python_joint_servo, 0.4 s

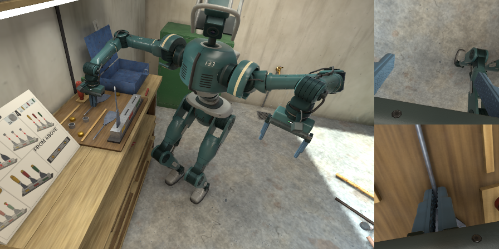R joints 80 82 -96 103 -99 73 -6, 398 -458 787, 6 -5 -100, 48 -87 7, 6. L joints 26 113 -11 108 115 -98 12, 310 470 1043, 0 0 -100, 0 -100 0, 110. Torso joints 312. Base. Camera 937 474 1481, -68 -40 -61, -59 80 13
right.servo_j([1.401, 1.437, -1.681, 1.797, -1.731, 1.272, -0.109])
right.gripper.move(0.006)
left.servo_j([0.450, 1.966, -0.198, 1.884, 2.000, -1.714, 0.216])
left.gripper.move(0.110)
torso.move(0.312)
base.move(0.000, 0.000, 0.000)

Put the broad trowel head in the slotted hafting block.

right.servo_j([1.417, 1.659, -1.634, 1.939, -1.656, 1.062, -0.198])
right.gripper.move(0.000)
left.servo_j([0.452, 1.966, -0.200, 1.885, 1.999, -1.714, 0.215])
